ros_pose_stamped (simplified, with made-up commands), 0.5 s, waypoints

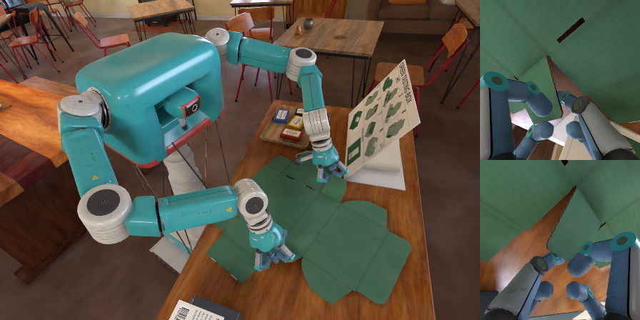R 586 -181 46, 34 0 -94, 94 0 34, 6, tips 0 0 123, 19 0 91, 0 19 91, -20 0 91. L 584 161 46, 34 0 -94, -94 1 -34, 6, tips 0 0 123, 20 0 91, 0 -19 91, -19 0 91. Base. Camera 768 -484 719, -49 56 -67, 79 60 -8
right_pose: {position: {x: 0.5863, y: -0.1810, z: 0.0464}, orientation: {x: 0.698, y: 0.695, z: 0.122, w: 0.120}}
right_gripper: {position: 0.0060}
right_thumb: {thumb_x: 0.0000, thumb_y: -0.0001, thumb_z: 0.1231}
right_index: {index_x: 0.0192, index_y: 0.0000, index_z: 0.0912}
right_middle: {middle_x: 0.0000, middle_y: 0.0193, middle_z: 0.0907}
right_ring: {ring_x: -0.0196, ring_y: 0.0000, ring_z: 0.0912}
left_pose: {position: {x: 0.5840, y: 0.1609, z: 0.0460}, orientation: {x: -0.694, y: 0.699, z: -0.123, w: 0.123}}
left_gripper: {position: 0.0061}
left_thumb: {thumb_x: 0.0000, thumb_y: 0.0002, thumb_z: 0.1233}
left_index: {index_x: 0.0196, index_y: 0.0000, index_z: 0.0913}
left_middle: {middle_x: 0.0000, middle_y: -0.0193, middle_z: 0.0909}
left_ring: {ring_x: -0.0192, ring_y: 0.0000, ring_z: 0.0911}
base: {forward: 0.0000, left: 0.0000, turn_left: 0.000}

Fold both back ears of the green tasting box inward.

right_pose: {position: {x: 0.5859, y: -0.1333, z: 0.0697}, orientation: {x: 0.698, y: 0.696, z: 0.122, w: 0.119}}
right_gripper: {position: 0.0061}
right_index: {index_x: 0.0195, index_y: 0.0000, index_z: 0.0914}
right_middle: {middle_x: 0.0000, middle_y: 0.0192, middle_z: 0.0906}
right_ring: {ring_x: -0.0200, ring_y: 0.0000, ring_z: 0.0915}
left_pose: {position: {x: 0.5842, y: 0.1129, z: 0.0694}, orientation: {x: -0.694, y: 0.699, z: -0.123, w: 0.122}}
left_gripper: {position: 0.0060}
left_thumb: {thumb_x: 0.0000, thumb_y: 0.0000, thumb_z: 0.1226}
left_index: {index_x: 0.0197, index_y: 0.0000, index_z: 0.0913}
left_middle: {middle_x: 0.0000, middle_y: -0.0198, middle_z: 0.0907}
left_ring: {ring_x: -0.0193, ring_y: 0.0000, ring_z: 0.0910}
